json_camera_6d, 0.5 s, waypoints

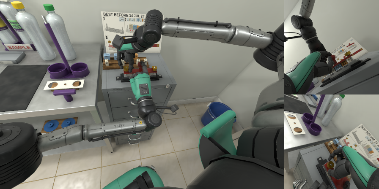R -71 -118 483, -11 63 77, -65 -63 42, 14, tips 7 26 125, 24 66 126, 6 45 70, -10 41 63, -21 41 56. L -12 -80 497, -26 -39 88, 4 91 41, 0, tips 32 -78 94, 29 -110 122, 6 -40 64, -10 -37 59, -22 -38 55. Base. Head -31 40. Camera 1223, 10 -64 -76
{"right": {"position": [-0.071, -0.118, 0.483], "rotation": [-0.748, 0.456, -0.483, -0.655, -0.626, 0.424], "gripper": 0.014, "thumb": [0.007, 0.026, 0.125], "index": [0.024, 0.066, 0.126], "middle": [0.006, 0.045, 0.070], "ring": [-0.010, 0.041, 0.063], "little": [-0.021, 0.041, 0.056]}, "left": {"position": [-0.012, -0.080, 0.497], "rotation": [0.964, -0.147, 0.224, 0.043, 0.910, 0.413], "gripper": 0.000, "thumb": [0.032, -0.078, 0.094], "index": [0.029, -0.110, 0.122], "middle": [0.006, -0.040, 0.064], "ring": [-0.010, -0.037, 0.059], "little": [-0.022, -0.038, 0.055]}, "base": [0.000, 0.000, 0.000], "head": [-0.541, 0.698]}

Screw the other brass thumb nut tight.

{"right": {"position": [-0.072, -0.119, 0.484], "rotation": [-0.753, 0.452, -0.478, -0.649, -0.629, 0.427], "gripper": 0.000, "thumb": [0.012, 0.044, 0.123], "index": [0.023, 0.046, 0.121], "middle": [0.006, 0.045, 0.069], "ring": [-0.010, 0.041, 0.062], "little": [-0.021, 0.041, 0.055]}, "left": {"position": [-0.014, -0.075, 0.503], "rotation": [0.963, -0.140, 0.233, 0.039, 0.920, 0.390], "gripper": 0.000, "thumb": [0.032, -0.078, 0.094], "index": [0.026, -0.085, 0.127], "middle": [0.006, -0.040, 0.064], "ring": [-0.010, -0.037, 0.059], "little": [-0.022, -0.037, 0.056]}, "base": [0.000, 0.000, -0.001], "head": [-0.540, 0.697]}
